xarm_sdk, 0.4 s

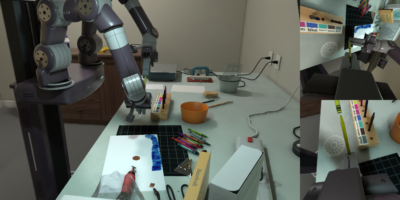R 380 -123 65, -1 71 -70, 100 0 -1, 7. L 379 2 184, 0 -71 -70, -1 -70 71, 8. Base. Camera 539 -1031 442, -13 93 -34, 99 13 -1
right.set_servo_cartesian([379.5, -123.0, 64.8, -179.3, -45.5, 89.5])
right.set_gripper_position(60)
left.set_servo_cartesian([379.4, 2.2, 183.6, 134.6, -0.4, 0.0])
left.set_gripper_position(74)
base.move(0.0, 0.0, 0.0)

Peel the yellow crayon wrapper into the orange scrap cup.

right.set_servo_cartesian([379.4, -123.5, 64.7, -179.4, -45.3, 89.6])
right.set_gripper_position(54)
left.set_servo_cartesian([430.1, -4.0, 176.4, 140.3, -3.1, 2.9])
left.set_gripper_position(60)
base.move(-0.1, 0.0, 0.0)
